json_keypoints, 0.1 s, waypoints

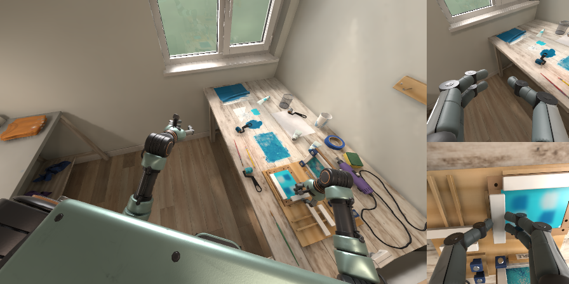R 443 -348 71, 4 2 -100, 87 49 5, 18, tips 0 -16 144, 12 18 146, -12 18 146. L 559 272 295, 87 5 -49, -3 -99 -17, 34, tips 0 26 145, 12 -25 146, -12 -25 146. Base. Head 14 52. Camera 126 18 787, 60 15 -79, 24 -97 0
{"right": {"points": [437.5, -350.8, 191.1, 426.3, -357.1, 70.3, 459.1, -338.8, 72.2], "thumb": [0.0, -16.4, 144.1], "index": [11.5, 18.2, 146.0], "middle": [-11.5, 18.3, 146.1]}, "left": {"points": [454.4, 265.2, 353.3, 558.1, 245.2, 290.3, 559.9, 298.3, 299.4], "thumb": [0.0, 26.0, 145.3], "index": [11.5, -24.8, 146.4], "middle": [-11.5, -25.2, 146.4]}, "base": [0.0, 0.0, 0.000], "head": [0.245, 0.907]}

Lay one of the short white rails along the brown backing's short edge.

{"right": {"points": [437.1, -351.2, 171.0, 432.7, -353.6, 50.6, 452.6, -342.2, 51.8], "thumb": [0.0, 9.4, 130.1], "index": [11.5, -4.3, 136.5], "middle": [-11.5, -4.2, 136.6]}, "left": {"points": [454.3, 265.2, 352.9, 558.3, 245.6, 290.1, 559.6, 299.0, 299.1], "thumb": [0.0, 26.3, 145.2], "index": [11.5, -25.5, 146.4], "middle": [-11.5, -25.5, 146.9]}, "base": [0.1, -0.3, 0.001], "head": [0.238, 0.910]}
